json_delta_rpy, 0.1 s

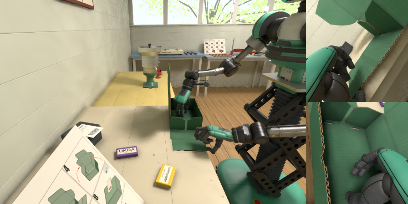R 533 -25 17, -3 -6 -100, 65 76 -6, 34, tips 15 21 125, 23 67 124, 6 74 124, -10 40 66, -21 39 60. L 502 252 6, 60 -3 -80, -70 46 -54, 29, tips 16 -17 107, 16 -78 108, 6 -43 74, -10 -40 66, -22 -39 59. Base. Camera 703 856 470, 0 -92 -40, -100 1 -1

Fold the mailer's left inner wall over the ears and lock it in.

{"right": {"grip": 0.43, "index": {"index_x": 0.2, "index_y": 1.3, "index_z": 0.0}}, "left": {"position": {"x": 2.7, "y": -3.3, "z": 18.4}, "rotation": {"roll": -0.2, "pitch": -1.7, "yaw": 0.8}}}
